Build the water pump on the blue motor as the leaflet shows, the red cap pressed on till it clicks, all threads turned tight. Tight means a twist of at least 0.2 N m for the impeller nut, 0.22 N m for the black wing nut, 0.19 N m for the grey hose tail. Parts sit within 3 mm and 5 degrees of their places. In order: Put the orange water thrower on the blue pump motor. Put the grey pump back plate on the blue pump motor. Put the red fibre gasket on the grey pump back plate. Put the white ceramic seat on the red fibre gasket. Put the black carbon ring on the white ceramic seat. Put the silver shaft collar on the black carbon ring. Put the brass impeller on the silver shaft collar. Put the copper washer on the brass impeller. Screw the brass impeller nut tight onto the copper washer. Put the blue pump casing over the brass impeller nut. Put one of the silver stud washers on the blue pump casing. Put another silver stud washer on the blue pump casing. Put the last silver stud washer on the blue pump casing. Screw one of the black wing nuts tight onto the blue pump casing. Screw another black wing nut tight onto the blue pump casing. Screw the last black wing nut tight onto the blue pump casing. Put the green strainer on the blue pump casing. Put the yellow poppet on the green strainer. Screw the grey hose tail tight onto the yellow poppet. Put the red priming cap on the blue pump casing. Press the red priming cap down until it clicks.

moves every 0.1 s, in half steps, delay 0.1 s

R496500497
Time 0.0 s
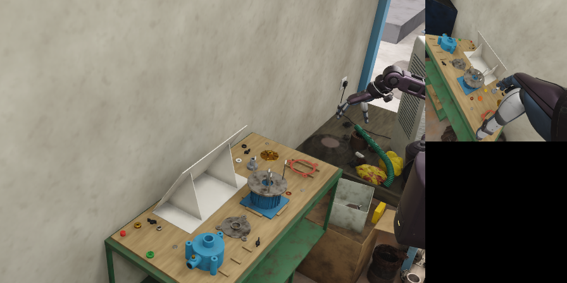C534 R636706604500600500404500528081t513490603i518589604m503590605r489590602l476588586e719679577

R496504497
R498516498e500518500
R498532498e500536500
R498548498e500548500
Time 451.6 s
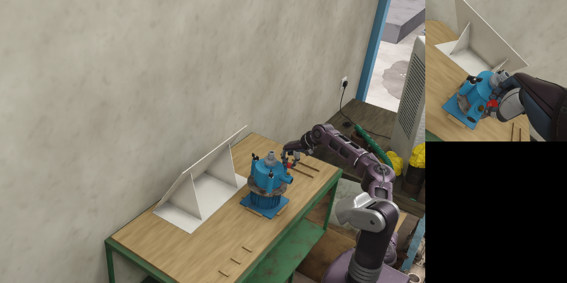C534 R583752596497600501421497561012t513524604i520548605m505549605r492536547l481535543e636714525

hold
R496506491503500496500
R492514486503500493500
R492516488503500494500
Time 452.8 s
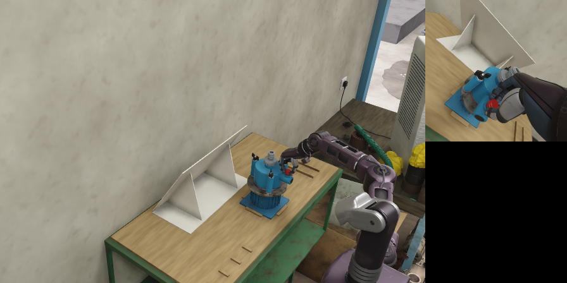C534 R582759594501600503421499561017t513521605i520550605m505552605r492536547l481535543e637715524

Rr500499503l501498504
Rt500501500r500498505l500499503
Rr500500503l501498503
R500498498r500501503
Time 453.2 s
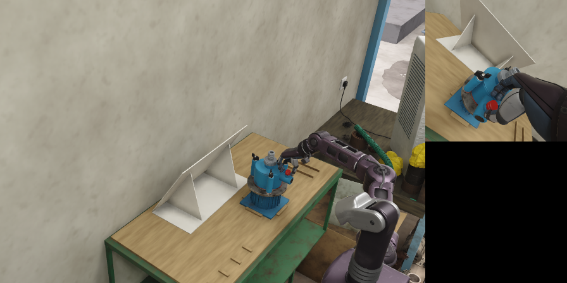C534 R582759594501600503421498561028t513518605i520559605m505559605r492534551l482534547e637715524

R502494498498500500500r500500502l501499502
R506484499494500501500t499501500
R506476499494500501500l500500501
R504476499r500500501
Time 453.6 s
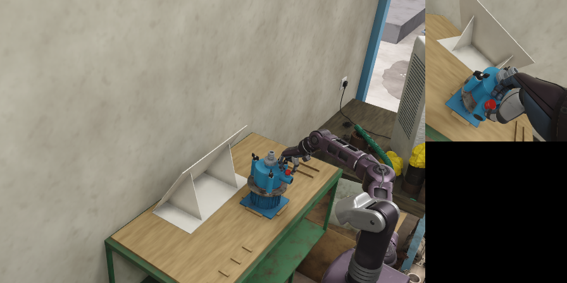C534 R583757595500600501421500561027t513520605i520559605m505559605r492535554l482532549e637715524

R501480496t500506500i500495500m500495500r500499502
hold
R499494496t500505500i500494500m500495500
Rt500505500i500494500m500495500
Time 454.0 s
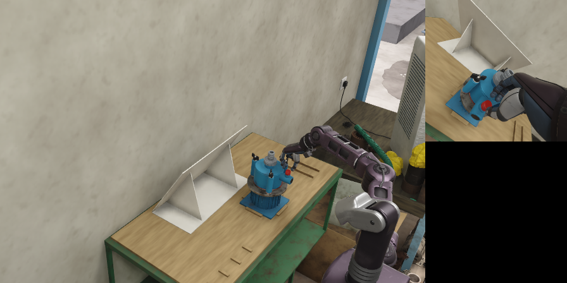C534 R583754594500600500421500561017t513525605i520555606m505554605r492534556l482532550e636714524

Rt500505500i500494500m501495500
R500500498t500505500i500494500m501495500
R500502498t500505500i500494500m500494500
Rt500505500i500494500m500494500
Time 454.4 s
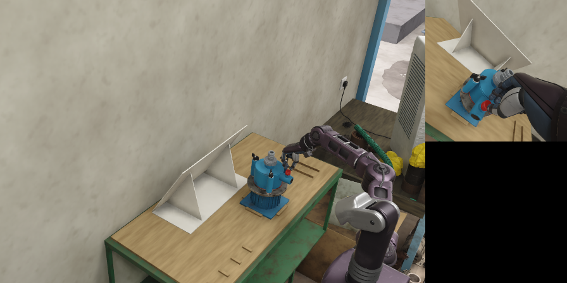C534 R583754595500600500421500561005t513530605i520547606m506549606r492533556l482532550e636714524

R499502496t500505500i500495500m500494500
R499504496t500504499m500498499
Rt501511496i498494497m499495497r500500498l500501499
R498504498t502517493i497491496m499492495r500500497l500501498
